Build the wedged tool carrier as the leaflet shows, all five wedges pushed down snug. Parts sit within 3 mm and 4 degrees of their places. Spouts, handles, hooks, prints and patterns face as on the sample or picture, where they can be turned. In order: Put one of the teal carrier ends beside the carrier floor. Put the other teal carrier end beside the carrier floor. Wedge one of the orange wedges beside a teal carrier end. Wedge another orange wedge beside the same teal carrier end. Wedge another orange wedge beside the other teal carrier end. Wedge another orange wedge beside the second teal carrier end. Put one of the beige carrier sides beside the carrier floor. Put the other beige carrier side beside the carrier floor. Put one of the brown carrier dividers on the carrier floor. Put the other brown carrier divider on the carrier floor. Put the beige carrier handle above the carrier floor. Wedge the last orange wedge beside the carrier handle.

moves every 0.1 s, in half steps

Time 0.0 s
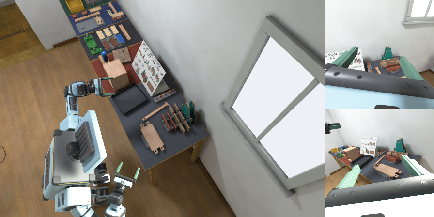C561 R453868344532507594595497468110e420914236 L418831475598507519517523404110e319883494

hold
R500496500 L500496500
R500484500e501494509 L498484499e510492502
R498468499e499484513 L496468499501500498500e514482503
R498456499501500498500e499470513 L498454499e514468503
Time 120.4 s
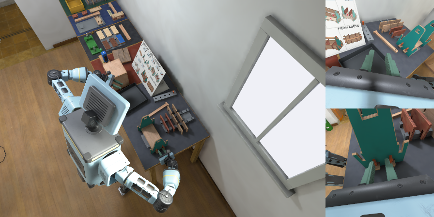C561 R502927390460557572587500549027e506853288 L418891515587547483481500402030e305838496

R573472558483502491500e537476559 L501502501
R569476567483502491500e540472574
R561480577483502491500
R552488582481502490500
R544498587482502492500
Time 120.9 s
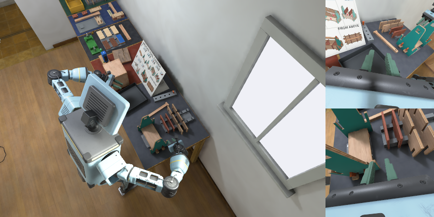C561 R520921409466571562588501547027e516847310 L418891515587547483481500402030e305838497

R538502593483502491500
R532508595485502489500
R525510596486500491500e508490617
R519514596488500492500e498496617
R518512597489502494500
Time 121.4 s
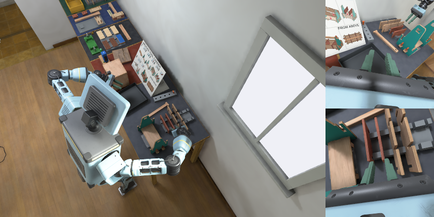C561 R528923435473581551588500547027e519845341 L418891516586547483481500402030e305838497

R513508596489502494500
R508510590489502494500
R504506577492500494500
R503504554494500497500
R503502530
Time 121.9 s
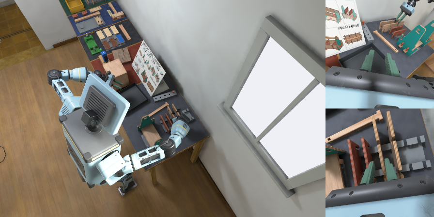C561 R530925457477587544589500546027e512849368 L418891516587547483481500402030e305838497

hold
hold
hold
R500502500
R498516504500500497500
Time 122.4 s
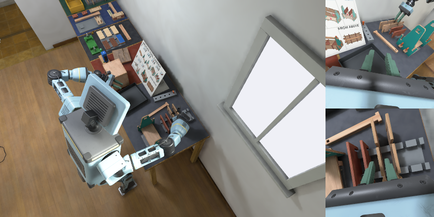C561 R531925459477587544589500546027e511850369 L418891516587547483481500402030e305838497

R495534510
R495542510
R497540508
R495534507
R497528506
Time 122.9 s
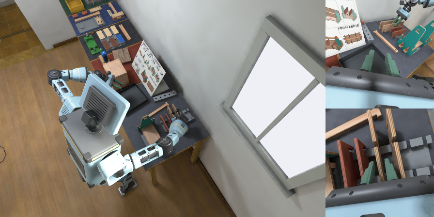C561 R529935461478587544589499546027e508857373 L418891516587547483481500402030e305838497

R498516504
hold
hold
R501500499500500500473
hold
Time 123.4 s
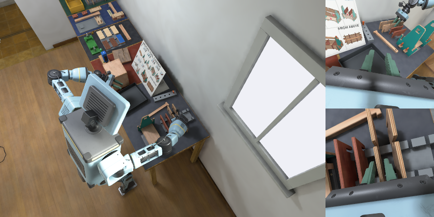C561 R529936461478587544589499546017e507859374 L418891516587547483481500402030e305838497

R500500500
hold
hold
hold
R500480500
R500458500
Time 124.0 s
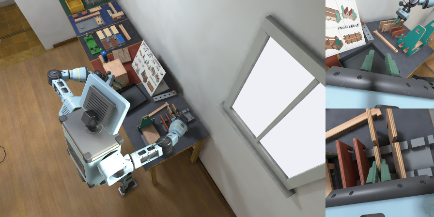C561 R529934461478587544589499546008e508857374 L418891516587547483481500402030e305838497

R500440500
R500438500
R500448500
R499464501
R500480500
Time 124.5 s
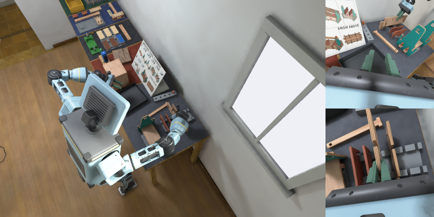C561 R529921461478587544589499546008e511848370 L418891516587547483481500402030e305838497

hold
hold
hold
R485486489e509474483
R469470474e519452461
R454460458e523440442
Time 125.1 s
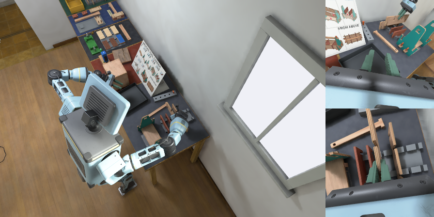C561 R526917459478587544589499546008e513842366 L418891516587547483481500402030e305838497

R441460446e520436436
R432464440500498503500e515436436
R430468437500496503500
R427478437499496501500
R425482438499496501500e501462450
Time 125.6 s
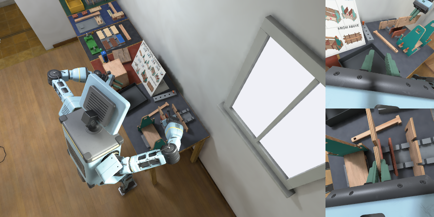C561 R509908443477587544588499547008e516825349 L418891516587547483481500402030e305838497

R429492442499494501500e504484451
R439502450e505500458
R462524470e505514482
R486540491e506526500
R497548500e507536507
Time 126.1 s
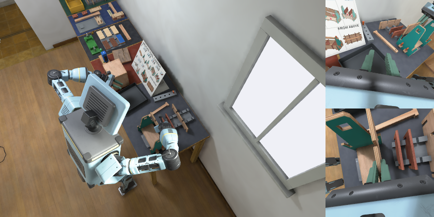C561 R496912432476587543587500549008e518826341 L418891515587547483481500402030e305838497

R501538501e506536503
R501530501e504528502
R501528499
R500516500
hold
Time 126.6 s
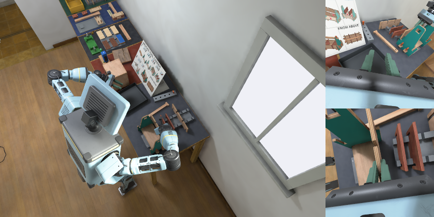C561 R496920432476587543587500549008e519833342 L418891516587547483481500402030e305838497

R500500500
hold
hold
R500504500
R500510500
R499512499
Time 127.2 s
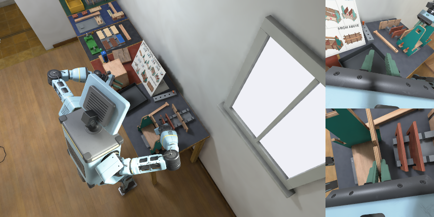C561 R496921432476587543587500549008e519833343 L418891516587547483481500402030e305838497

R499510499
R500510500
R500512500
R500512500
R500510500
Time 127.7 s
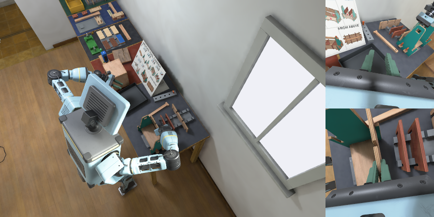C561 R496924432476587543587500549008e519835343 L418891516587547483481500402030e305838497

R500512500
R500518500
R500516500
R500512500
R500512500
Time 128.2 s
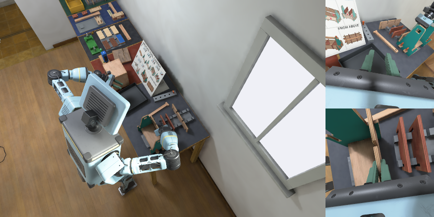C561 R496927432476587543587500550008e519837344 L418891516587547483481500402030e305838497

R500512500
R500512500e500514500
R500512500e500516497
R500512500e501516499
R500512500e501514499
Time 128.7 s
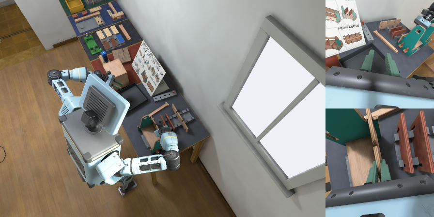C561 R495930432476587543587500549008e519840344 L418891516587547483481500402030e305838497

R500512500
R501510501
R500510500
R500508500
hold
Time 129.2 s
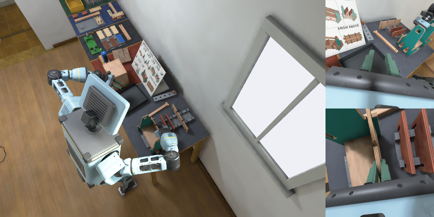C561 R495932432476587543587500550008e519842344 L418891515587547483481500402030e305838497

R500500500
hold
hold
hold
hold
hold
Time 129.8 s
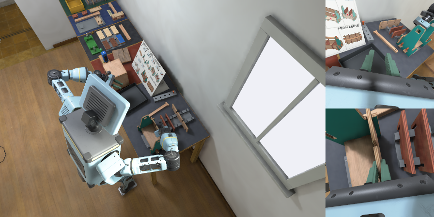C561 R495932432476587543587500549008e519842344 L418891516587547483481500402030e305838497

R500500500500500500519
hold
hold
hold
R501492499
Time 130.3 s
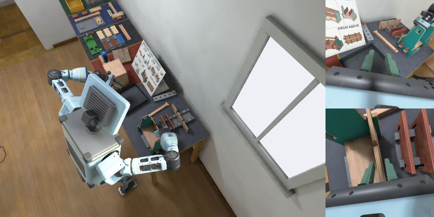C561 R495932432476587543587500550027e519842344 L418891516587547483481500402030e305838497

R505470493
R512446492
R527436497
R546444510
R572472529499502499500
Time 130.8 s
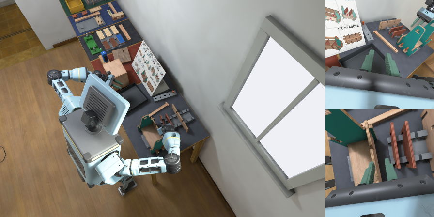C561 R504918433476587543587500549027e519837339 L418891515587547483481500402030e305838497

R590494543
R591504547499502501500
R583504544500502500500e493526546
R562502533e494516541
R541500522
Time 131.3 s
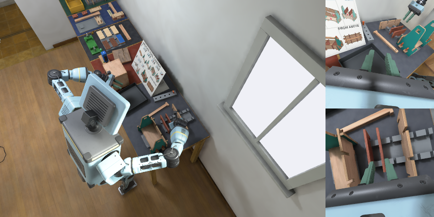C561 R524919444476587543588500548027e518843349 L418891516587547483481500402030e305838497

R519504510
hold
R501500499500502500500
hold
B501501500
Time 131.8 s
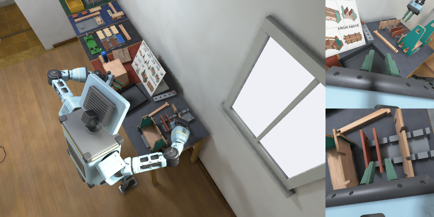C561 R526919444477587543588500547027e518845351 L418891516587547483481500402030e305838497

B508507500
B517514499
R501502507 B523520499
B524521499
B518516499
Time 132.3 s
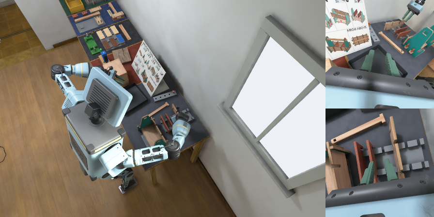C561 R529919458477587543588500547027e520845362 L421892529586547483480500402030e307838508

B508507499
hold
hold
hold
hold
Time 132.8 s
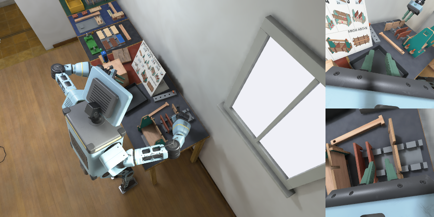C561 R529919457477587543588500547027e520845364 L421891529587547483480500402030e308838511

hold
hold
hold
hold
hold
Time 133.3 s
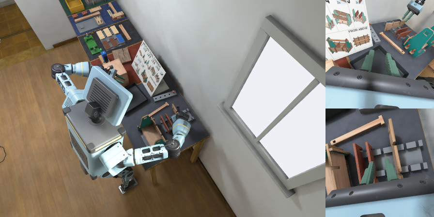C561 R529919458477587543588500547027e520845364 L422891529587547483480500402030e308838511

R515508508
R532516517
R543524523500502500500
R548524526
R541520522
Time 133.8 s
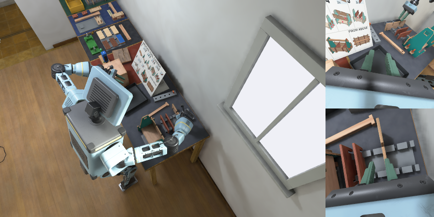C561 R539924463477587543589500547027e518851372 L422891530586547483480500402030e308838511

R528514515
R512506508
hold
R501500499
hold
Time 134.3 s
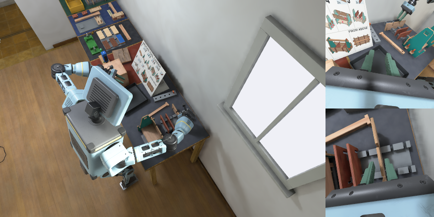C561 R541925464477587543589500546027e516854377 L421891529586547483480500402030e308838511

hold
hold
R498516504
R497534508500502500500
R494542508
R497538508
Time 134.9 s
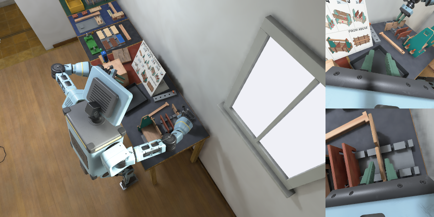C561 R540931465477587543589500546027e514858379 L422891529586547483480500402030e308838511

R498534507
R495528507
R497516503
R499506501
hold
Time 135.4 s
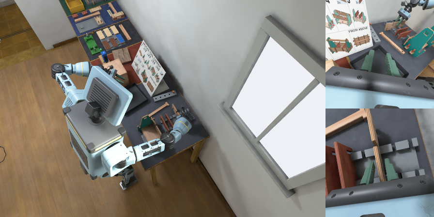C561 R540937467478587544589500546027e512862382 L422891529587547483480500402030e308838511

R500500500500500500473
hold
hold
hold
hold
hold
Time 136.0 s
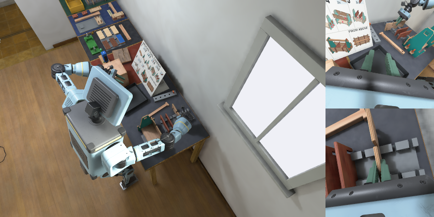C561 R540937467478587543589500546008e512862382 L422891529587547483480500402030e308838511

R500480500
R500458500
R500440500
R500440500
R499448501
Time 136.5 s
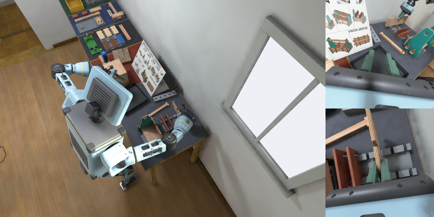C561 R540924467478587544589500546008e515855379 L422891529587547483480500402030e308838511

R499462501
R500480500
hold
hold
hold
B499500497
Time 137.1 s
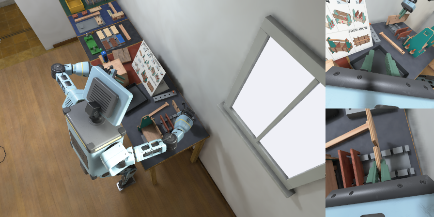C561 R540921467478587543589500546008e516852378 L422891529586547483480500402030e308838511

B495500486
B490500471
B486500457
B482500446
B479501437
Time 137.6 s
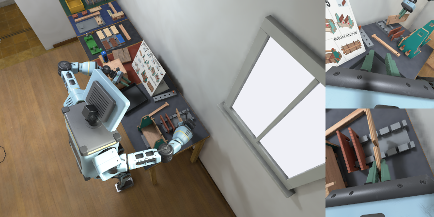C561 R544921440484587546595500532008e508852359 L436891520583547470466500406030e319838517

B477501431
B477501428
B477501429
B478501434
B481501442
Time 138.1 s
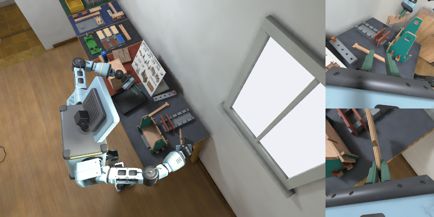C561 R540921393497587549600500506008e485852323 L457891497572547449442500418030e344838526

B484501452
B488501465
B493500479
hold
hold
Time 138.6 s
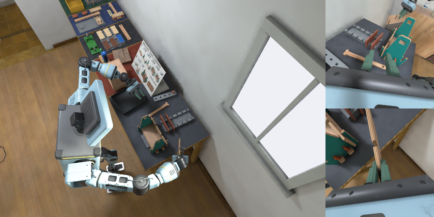C561 R536921377502587549600500497008e472852310 L463891489567547443435500424030e355838528

hold
hold
hold
hold
hold
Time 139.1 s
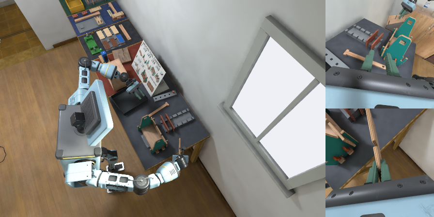C561 R536921377501587549600500497008e472852310 L463891489567547443435500424030e355838527

R484476509500498500500
R466450518502496501500
R454428524504494499500
R442420529504492501500
R436412533504492501500
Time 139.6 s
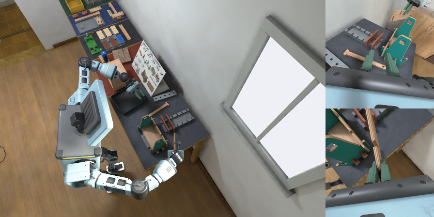C561 R525904383499586551600500502008e471842303 L463891489567547443435500424030e355838527

R434414532502492501500
R432418532502490501500
R427422534502488501500e491446489
R419430534499484502500
R411442533497480501500
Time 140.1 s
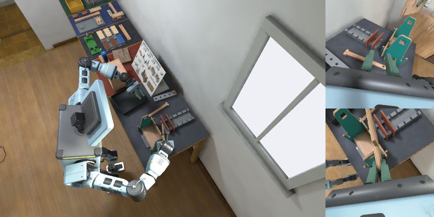C561 R505884392493586551599500513008e469828298 L463891489567547443435500424030e355838527

R404468535497476501500
R400496538497474501500
R404524541498472499500
R413546544498472499500e510508537
R424564550499474502500
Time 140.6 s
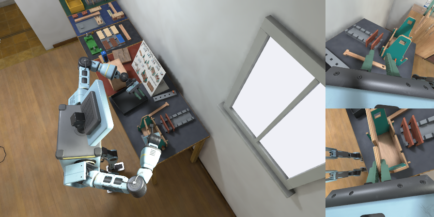C561 R479888403481587545593500537008e470825303 L463891489567547443435500424030e355838527

R436570556500478500500
R452578560500482500500
R467578560500486500500
R483576545
R494568523500498500500
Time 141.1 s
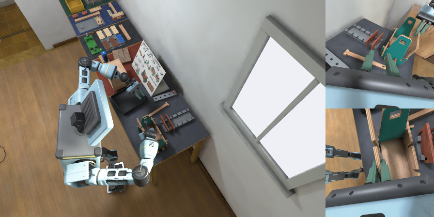C561 R469909417475587542587501549008e473837320 L463891489567547443435500424030e355838528

R498556506e501526517
R500544500
R500536500
R500534500
R503518499
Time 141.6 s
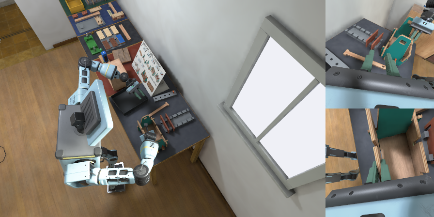C561 R469920418475587542587501549008e473843323 L463891489567547443435500424030e355838528

hold
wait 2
R500500500
R498504499
R498510499
R498512499500498500500
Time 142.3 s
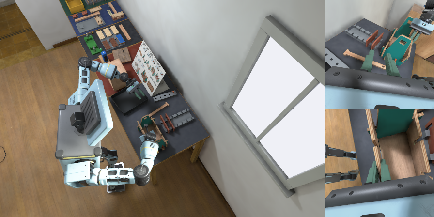C561 R469922417475587542587501549008e473844323 L463891489567547443435500424030e355838528

R500510500
R500510500
R500512500
R500512500
R500510500
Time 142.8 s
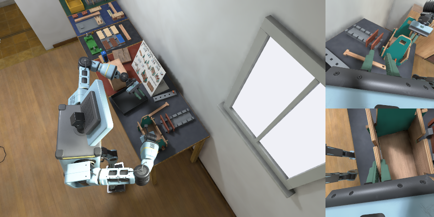C561 R469925417475587542587501550008e473846323 L463891489567547443435500424030e355838528

R500512500
R500516500
R500514500
R500510500
R500510500
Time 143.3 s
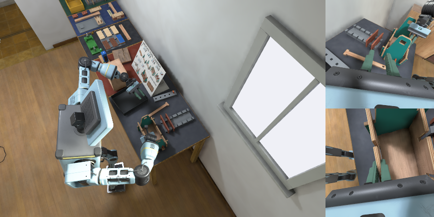C561 R469928417475587542587501550008e473848324 L463891489567547443435500424030e355838528

R500512500
R500512500
R500512500
R500512500
R500512500
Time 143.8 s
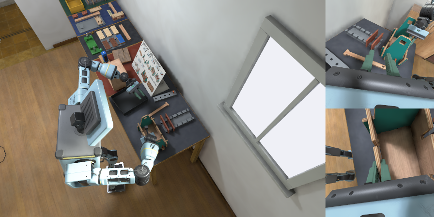C561 R469931417475587542587501550008e473851324 L463891489567547443435500424030e355838528

R500512500
R500512500
R500510500
hold
R500500500
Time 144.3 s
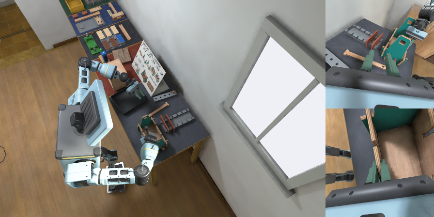C561 R469932417475587542587501550008e473852324 L463891489567547443435500424030e355838528

hold
hold
hold
hold
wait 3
Le496510501
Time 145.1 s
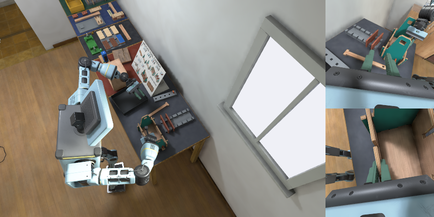C561 R469932417475587542587501550008e473852324 L463891489567547443435500424030e355838528

hold
hold
L500502500e497510501
Le496514501
hold
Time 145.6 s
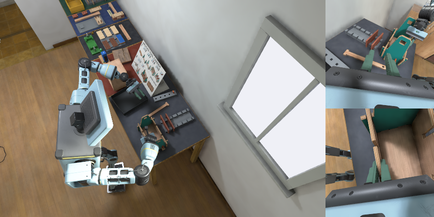C561 R469932417475587542587501550008e473852324 L463891489567547443435500424030e354841527

Le497508501
hold
Re499500502 Le496512499
hold
Le496508501
